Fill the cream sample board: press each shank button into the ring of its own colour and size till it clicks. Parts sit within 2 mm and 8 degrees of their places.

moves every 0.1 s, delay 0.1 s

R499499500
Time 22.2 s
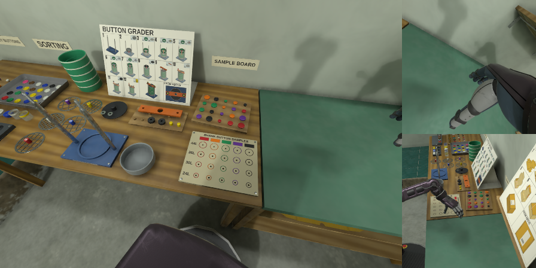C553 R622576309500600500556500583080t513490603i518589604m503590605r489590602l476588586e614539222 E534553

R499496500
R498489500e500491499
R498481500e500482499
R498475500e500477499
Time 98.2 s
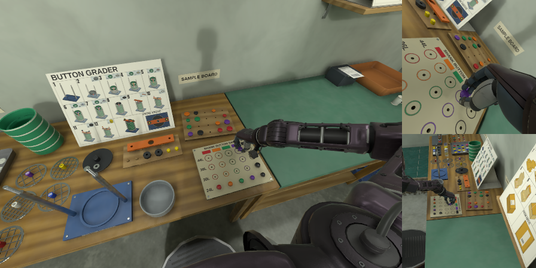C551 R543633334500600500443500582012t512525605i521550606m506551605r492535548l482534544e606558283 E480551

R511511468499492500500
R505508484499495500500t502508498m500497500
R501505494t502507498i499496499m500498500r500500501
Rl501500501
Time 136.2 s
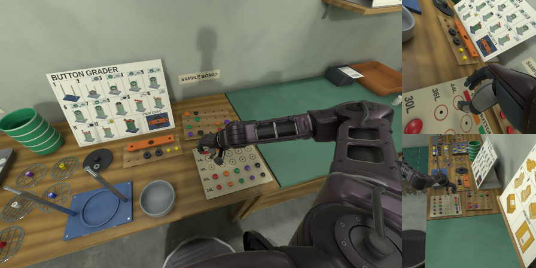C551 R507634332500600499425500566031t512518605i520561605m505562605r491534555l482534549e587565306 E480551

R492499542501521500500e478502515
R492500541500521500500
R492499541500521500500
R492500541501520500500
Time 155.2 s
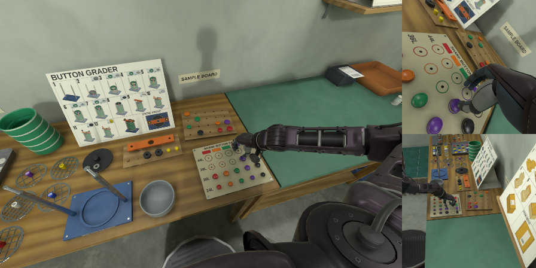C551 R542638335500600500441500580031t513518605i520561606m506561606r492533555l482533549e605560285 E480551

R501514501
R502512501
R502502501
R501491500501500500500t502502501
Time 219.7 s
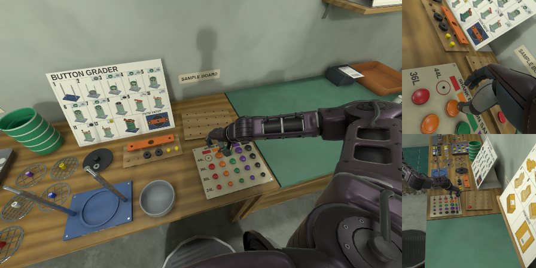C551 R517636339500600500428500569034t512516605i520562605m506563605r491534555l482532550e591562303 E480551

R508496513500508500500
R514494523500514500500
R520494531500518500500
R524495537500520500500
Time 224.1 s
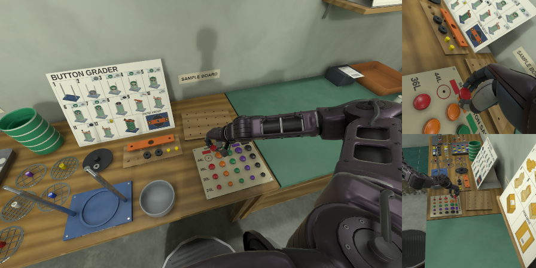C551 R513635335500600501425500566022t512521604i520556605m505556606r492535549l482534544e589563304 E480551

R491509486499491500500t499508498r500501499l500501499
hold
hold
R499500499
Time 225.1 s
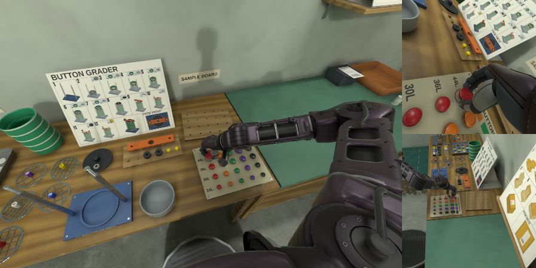C551 R510638331500600500420500560022t511521604i520556605m505556606r492536548l482535543e588564305 E480551

R500505499
R500505499
hold
hold
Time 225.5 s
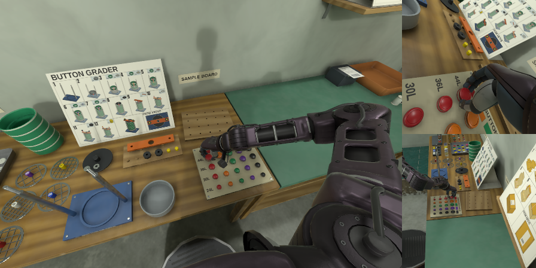C551 R510640331500600500420500560022t511521604i520556605m505556606r492536548l482535543e588566305 E480551

hold
R499500500t501506499i500497499
Rt500502500i500499500m500499500
Rt500499500i500501500m500501500
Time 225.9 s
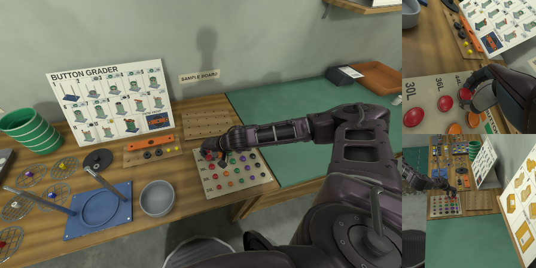C551 R510640331500600500420500560022t511521604i520555605m505556606r492536548l482535543e587566305 E480551

R499499499t500497500i500504500m500504500
Rt500495500i500506500m500506500
Rt501495500i500507500m500507500r500500502l500500502
Rt501497500i500504500m500504500r500500503l500498504
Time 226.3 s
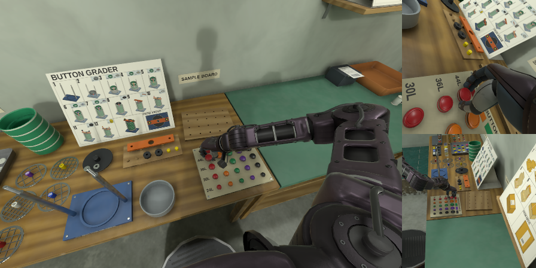C551 R510640331500600500420500560028t511518604i520559605m505559606r492536548l482535543e587566305 E480551

Rt502499500r500499503l500499503
Rr500497504l501498503
R499495499r500498503l501499502
R498490500r500499503l501499502
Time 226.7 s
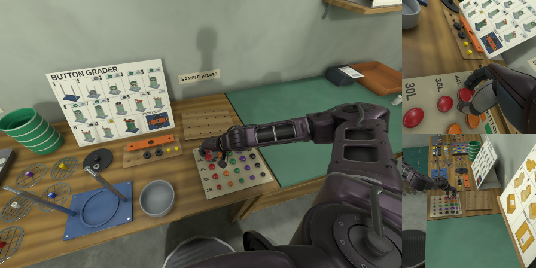C551 R510640331500600500420500560035t512515604i520563605m505563606r492535551l482534547e587566305 E480551

R492490507
R486495513r500500502l500500501
R486500513l500500501
R491505508m501500500l500500501
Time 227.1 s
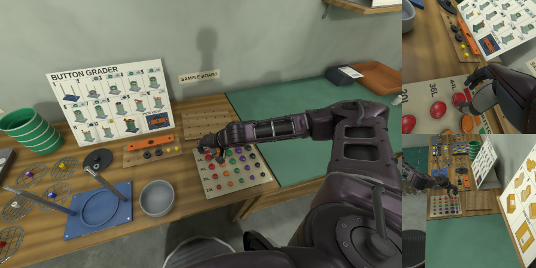C551 R508637334500600500420500560035t513515604i520563605m505563606r492533554l482533549e585565307 E480551

R497511503
R500515501e496505502
R501515500t500502500
R501512501
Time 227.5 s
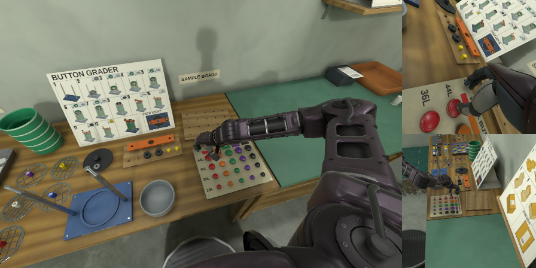C551 R505639337500600500420500560037t512514604i520563605m506563606r492533555l482533550e582565310 E480551

R501502500t501503501
R501491499501500501500
R500489499
R499491498
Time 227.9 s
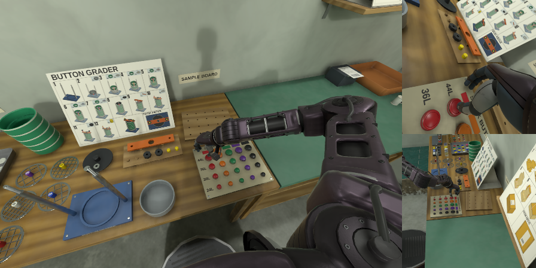C551 R506638336501600499420501560034t513516605i520563605m506563606r492533555l482533550e583564309 E480551

Rt500499500
hold
hold
R514489489
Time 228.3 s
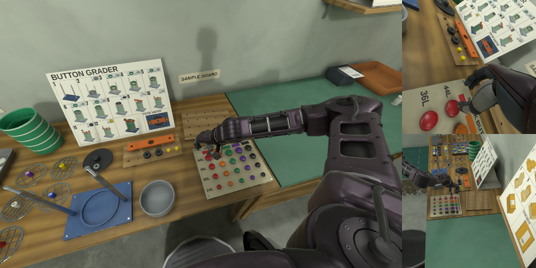C551 R506635336500600500420500560034t513516605i520563605m506563606r492533555l482533550e584563308 E480551

R529479479
R539472472
R540471471
R538472472
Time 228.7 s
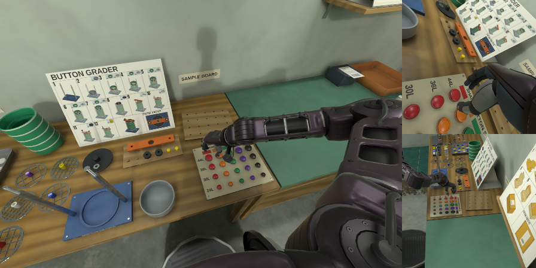C551 R517628328500600501420499560035t513515605i520563605m506563606r492533555l482533550e597558296 E480551

R536474474
R524483482
hold
R500499499
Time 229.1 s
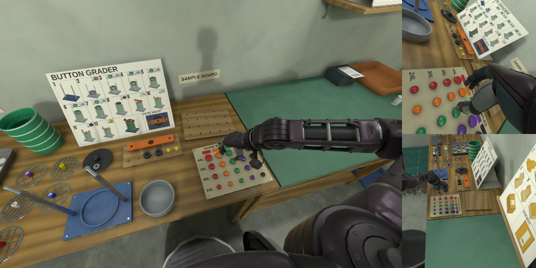C551 R528619320499600501420499560035t513515605i520563605m506563606r492533555l482533550e606555283 E480551

R498500501
hold
hold
hold
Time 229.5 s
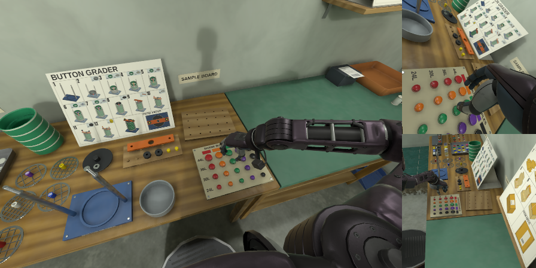C551 R528619320500600500420500560035t513515605i520563605m506563606r492533555l482533550e607555282 E480551

hold
hold
hold
hold
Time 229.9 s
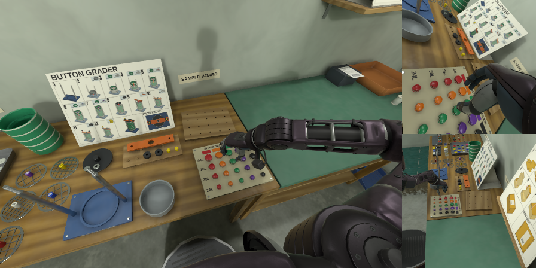C551 R528619320500600500420500560035t513515605i520563605m506563606r492533555l482533550e607555283 E480551

hold
hold
hold
hold
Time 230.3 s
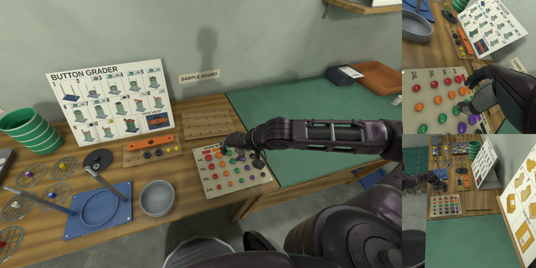C551 R528619320500600500420500560035t513515605i520563605m506563606r492533555l482533550e607555283 E480551

done
